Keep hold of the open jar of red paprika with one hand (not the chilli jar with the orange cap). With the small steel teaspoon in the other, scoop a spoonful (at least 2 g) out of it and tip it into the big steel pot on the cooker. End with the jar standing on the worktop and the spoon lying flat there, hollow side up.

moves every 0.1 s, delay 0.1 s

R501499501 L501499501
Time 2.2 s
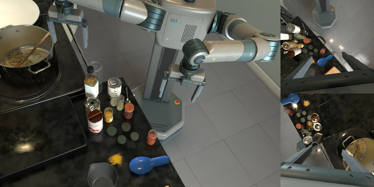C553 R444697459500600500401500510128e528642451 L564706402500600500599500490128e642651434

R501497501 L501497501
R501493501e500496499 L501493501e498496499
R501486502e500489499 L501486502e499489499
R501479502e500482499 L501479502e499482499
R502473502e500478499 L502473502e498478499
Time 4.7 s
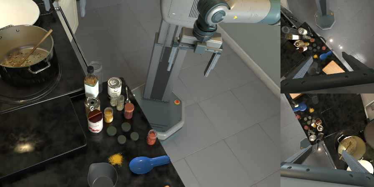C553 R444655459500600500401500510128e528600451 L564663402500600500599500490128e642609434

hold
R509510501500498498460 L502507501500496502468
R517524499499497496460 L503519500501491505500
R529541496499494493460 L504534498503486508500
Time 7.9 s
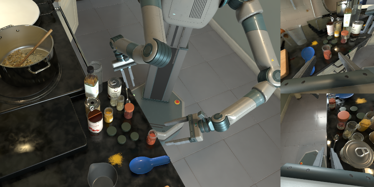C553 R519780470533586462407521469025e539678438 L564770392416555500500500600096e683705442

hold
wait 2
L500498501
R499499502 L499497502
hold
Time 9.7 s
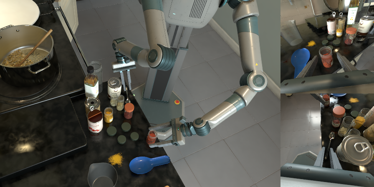C553 R515787468522587455404511474021e546687442 L545784392416554500500500600083e664713441

L489507501
L495502501
R500500501
hold
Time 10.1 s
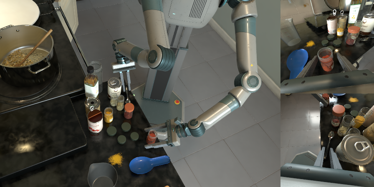C553 R514788468521586454404509474021e546688442 L541787392416555500500500600083e658715442

hold
hold
hold
R500500501 L500499501500500500460
R500502501 L500499501500500500460
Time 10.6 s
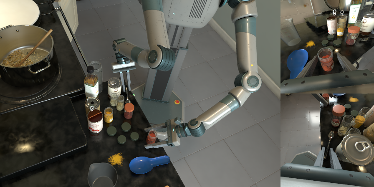C553 R514788468521587454404509474021e546688442 L541786392416555500500500600082e658715442

R500504501 L500499501500500500460
R500505501 L500498501499500500460
R500506501 L500498501499500500490
R500506501e504504502 L500498501500500500490
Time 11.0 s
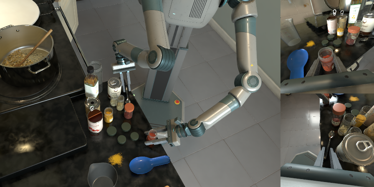C553 R514790468521587454404509474021e546689442 L541786392416555500500500600046e658715442

R500506501 L500499501500500500490
R500506501
R500499501
hold
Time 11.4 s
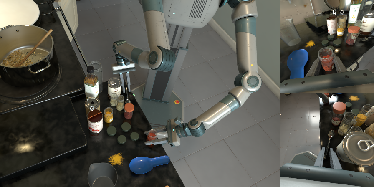C553 R514791468521586454404509474021e546691443 L542786392416555500500500600046e658715442

hold
hold
hold
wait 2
R500499502500500500479
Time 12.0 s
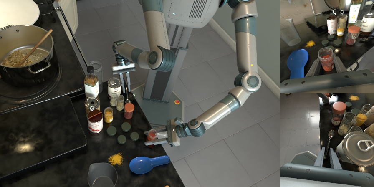C553 R514791468521587454404509474021e547690443 L541786392416555500500500600046e658715442

hold
hold
R500499501
hold
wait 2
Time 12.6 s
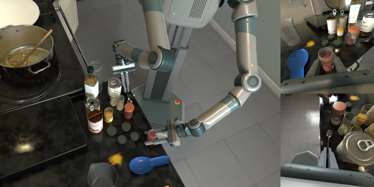C553 R514791468521587455404509474007e547690443 L541786392416555500500500600046e658715442

hold
L501499502
hold
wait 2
R503488500502499497500 L500487501
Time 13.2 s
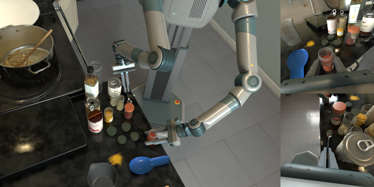C553 R514791468521587455404509474007e547690443 L542786392416555500500500600046e659715442

R506474498504496494500 L500472502
R509457496506494490500 L500453501
R512447495507492487500e486443484 L500443503499501500500
R512440495508491485500e476431484 L499439502494505500500
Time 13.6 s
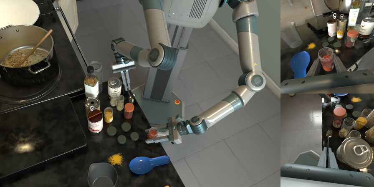C553 R516783467528587459406516471007e546683441 L542779392416555499499500600046e662710439

R510438496508491484500e475429487 L496440503488509499500
R501437498508492485500 L493441503482513499500
R491438500508495488500 L491440503477516498500e502460485
R479442503508501493500 L488440504475518498500e498460486
